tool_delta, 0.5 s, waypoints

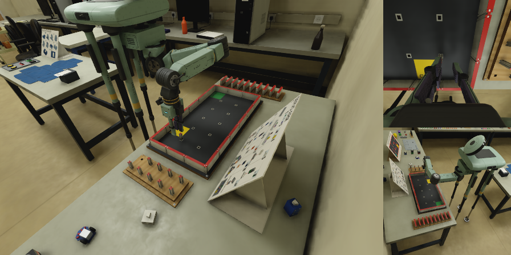R -109 530 632, 0 100 0, -57 0 -82, 25. Base. Camera 1382, -5 64 77, 100 7 0

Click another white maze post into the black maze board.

R486673504500500500500 B500500500
